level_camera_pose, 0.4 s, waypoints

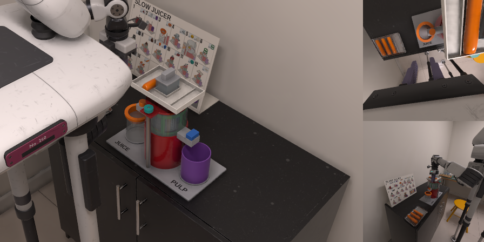R -147 958 1326, 0 100 0, 75 0 -66, 32. Base. Camera 1267, 3 66 75, 100 -5 0
R463739581500600500575500434032 B500500500

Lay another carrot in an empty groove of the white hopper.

R443768596500600500575500433032
